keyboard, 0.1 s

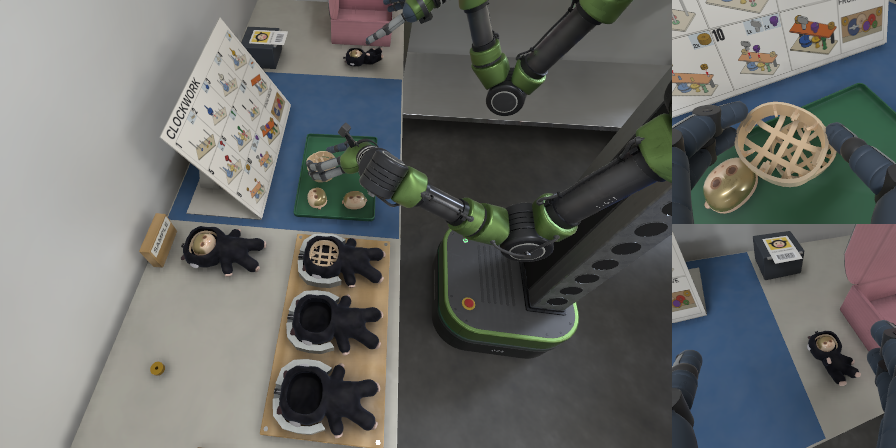R 113 556 1000, -72 57 39, 40 -13 91, 126, tips 0 -75 146, 12 74 147, -12 74 147. L -43 686 629, -75 51 43, 55 11 83, 63, tips 0 41 145, 12 -36 146, -12 -43 147. Camera 775, -1 84 54, 100 1 0

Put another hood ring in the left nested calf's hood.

L> a1 r3 s23 q2 x15 thumb 0 1 1 index 0 -1 1
